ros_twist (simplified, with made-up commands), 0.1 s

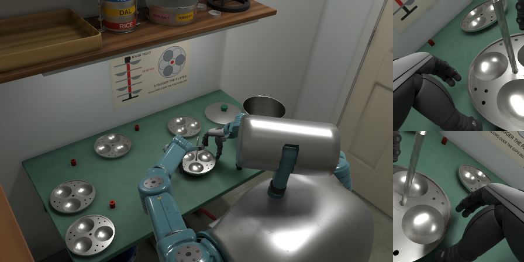R 624 -291 42, 1 17 -99, 100 -3 0, 75, tips 15 2 124, 21 92 126, 4 92 125. L 639 -114 43, -2 -14 -99, -99 13 0, 76, tips 15 -1 124, 21 -92 125, 4 -92 125. Base. Camera -206 500 1042, 60 -51 -62, -61 -79 6

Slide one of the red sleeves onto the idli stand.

right_twist: {linear: {x: -0.015, y: -0.020, z: 0.069}, angular: {x: -0.08, y: -0.03, z: 0.09}}
right_gripper: {position: 0.073}
right_thumb: {thumb_x: -0.001, thumb_y: 0.028, thumb_z: 0.002}
right_index: {index_x: 0.000, index_y: 0.000, index_z: 0.000}
right_middle: {middle_x: 0.000, middle_y: 0.000, middle_z: 0.000}
left_twist: {linear: {x: -0.002, y: 0.085, z: 0.010}, angular: {x: -0.08, y: -0.04, z: -0.09}}
left_gripper: {position: 0.068}
left_thumb: {thumb_x: 0.002, thumb_y: -0.068, thumb_z: 0.000}
left_index: {index_x: 0.001, index_y: 0.050, index_z: 0.001}
left_middle: {middle_x: -0.001, middle_y: 0.060, middle_z: 0.001}
cmd_vel: {linear: {x: 0.000, y: 0.000}, angular: {z: 0.00}}
